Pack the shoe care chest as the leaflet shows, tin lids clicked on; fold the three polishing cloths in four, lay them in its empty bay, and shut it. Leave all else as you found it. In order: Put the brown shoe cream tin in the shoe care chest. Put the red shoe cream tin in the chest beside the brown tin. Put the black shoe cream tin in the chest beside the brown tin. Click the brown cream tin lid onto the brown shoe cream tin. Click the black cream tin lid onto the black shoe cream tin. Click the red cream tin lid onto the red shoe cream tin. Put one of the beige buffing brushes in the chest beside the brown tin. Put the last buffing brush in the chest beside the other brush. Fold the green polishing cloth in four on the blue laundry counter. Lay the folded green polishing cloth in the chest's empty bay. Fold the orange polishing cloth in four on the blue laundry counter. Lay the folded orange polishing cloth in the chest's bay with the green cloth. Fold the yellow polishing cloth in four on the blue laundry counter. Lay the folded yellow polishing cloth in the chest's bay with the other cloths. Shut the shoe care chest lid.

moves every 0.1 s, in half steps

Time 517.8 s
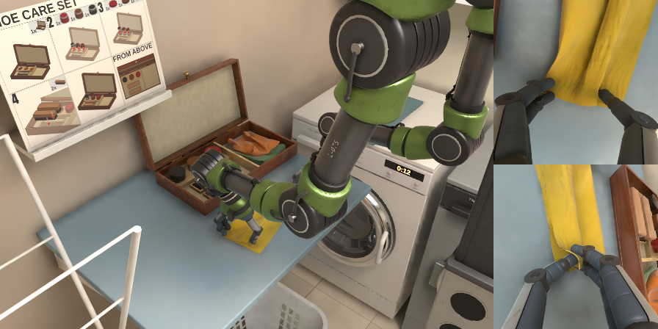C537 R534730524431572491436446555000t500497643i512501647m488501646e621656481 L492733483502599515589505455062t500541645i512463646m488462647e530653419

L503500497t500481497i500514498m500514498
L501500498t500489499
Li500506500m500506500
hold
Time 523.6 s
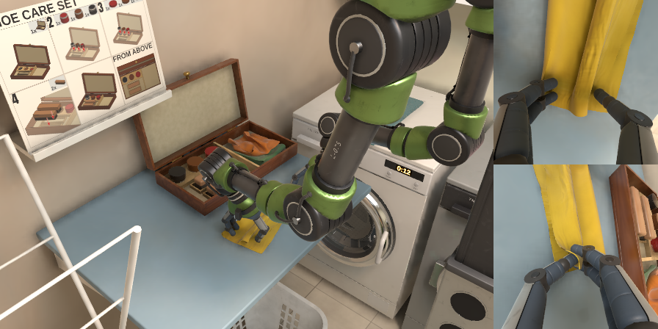C537 R534731524431572492437446556000t500497643i512501647m488501646e621656481 L497733483502599514589504455054t500536645i512465647m488465647e532654418

L507498494500498498500
L507498494
hold
hold
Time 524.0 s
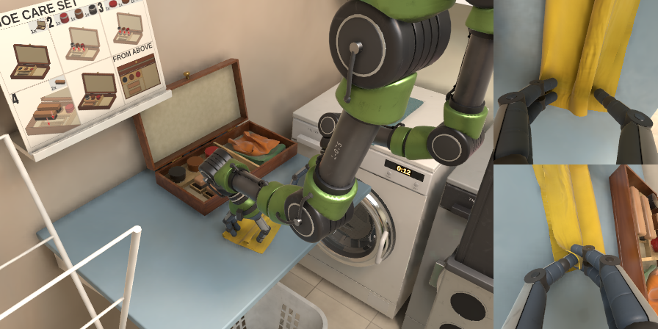C537 R534731524431572492437446556000t500497643i512501647m488501646e621656481 L498733483503599514590503456055t500537645i512465647m488465647e532654417

hold
L503500497t500504500i500496500m500496500
L505500497t500509500i500491500m500491500
L507500494500498498500m500491500
hold
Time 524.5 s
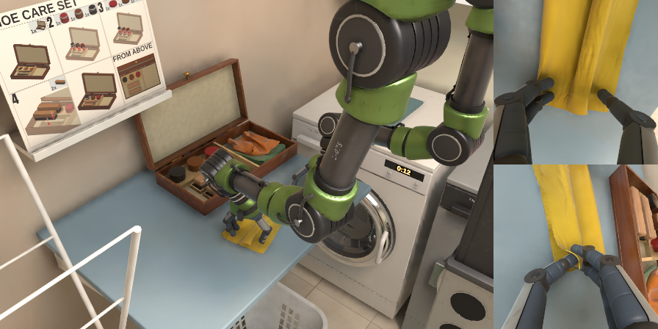C537 R534731524431572492437446556000t500497643i512501647m488501646e621656481 L499733483503599514590503456068t500543646i512458647m488458647e533654417

L505500495500498498500t500503500
L505500495500498498500
L507500494
hold
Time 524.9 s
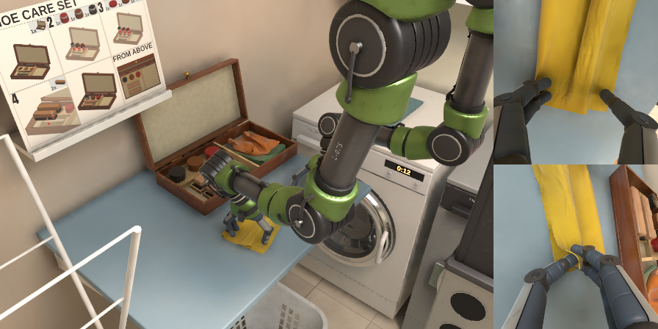C537 R534731524431572492437446556000t500497643i512501647m488501646e621656481 L499733482504599514590502457072t500545646i512456647m488456647e533654417

hold
L503498497
hold
hold
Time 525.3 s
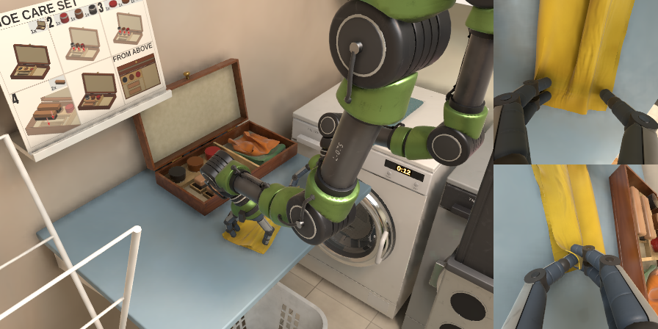C537 R534731524431572492437446556000t500497643i512501647m488501646e621656481 L500733482504599513590502457073t500546646i512456647m488455647e533654416

hold
Rt500524484i500476485m500478487
Rt500514491i500486491m500488492
Rt500493500i500507498m500508499
R501498498t500478503i500518499m500523501
Rt500475504i500522500m500523501
Rt500476503i500523500m500522501
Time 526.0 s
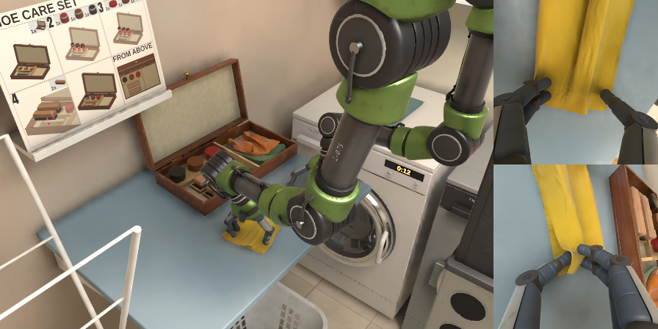C537 R534730524431572492437446556016t500482645i512514646m488517646e621656481 L500733482504599513590502457073t500546646i512456647m488455647e533654416

Rt500491500i500512500m500510500
Rt500497500i500505500m500503500
Rt500498501i500500501
R504498499i500499501
hold
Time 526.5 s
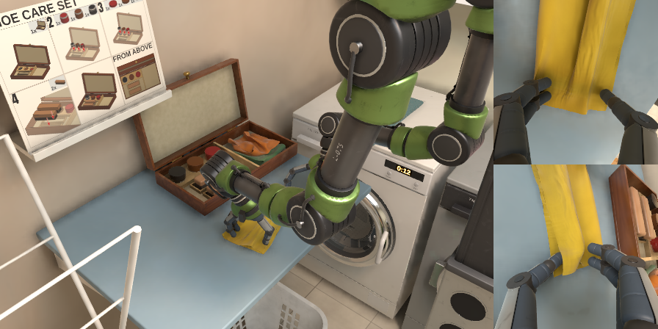C537 R534730524431572491437446556034t500474645i512526647m488526646e621656481 L500733482504599514590502457073t500546646i512456647m488455647e533654416

R504496499i500499500
R503496497
R503496497
R503496497
